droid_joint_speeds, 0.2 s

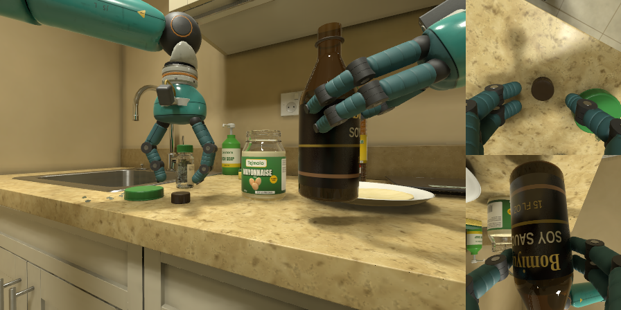R joints 102 67 -65 123 94 -26 -89, 459 59 128, 18 90 -40, -98 19 0, 56, tips 0 -38 145, 12 34 146, -12 36 146. L joints 136 88 -105 110 -70 82 157, 468 300 50, -1 0 -100, -38 92 0, 49, tips 0 34 145, 12 -32 147, -12 -32 146. Torso joints 398. Camera 178 42 87, 88 47 -1, 47 -88 0

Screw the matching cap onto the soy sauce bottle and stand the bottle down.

[0.00, 0.00, 0.00, 0.00, 0.00, 0.00, 0.00, 0.67, 0.000, 0.000, 0.000, 0.000, 0.000, 0.000, 0.000, 0.000, 0.000, -0.19, -0.02, -0.04, 0.05, -0.13, -0.21, 0.02, 0.69, 0.000, -0.028, 0.000, 0.000, 0.028, 0.000, 0.000, 0.026, 0.000, 0.000]
